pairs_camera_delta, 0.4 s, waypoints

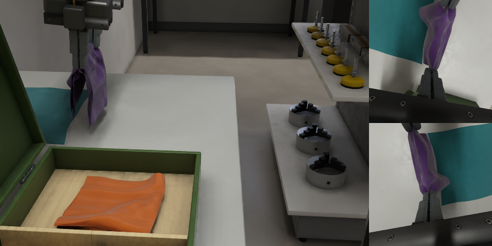R -191 -172 963, -11 93 35, -99 -10 -3, 2. L -194 -116 849, -10 85 52, 99 10 3, 2. Base. Camera 432, 0 -90 -44

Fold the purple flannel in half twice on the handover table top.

R: position x=+1 y=-1 z=-1 rotation rx=+0.1 ry=+0.0 rz=+0.1 grip=-2 | L: position x=+1 y=+0 z=+0 rotation rx=+0.0 ry=+0.0 rz=+0.1 grip=-1
